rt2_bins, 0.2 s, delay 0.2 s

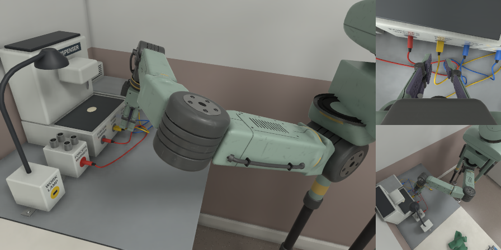R 747 -211 75, 31 -12 -94, 0 -99 13, 31. Base. Camera 528 458 503, 3 -85 -53, -99 -8 8

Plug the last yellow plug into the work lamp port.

0 111 133 132 85 127 180 189 128 128 128
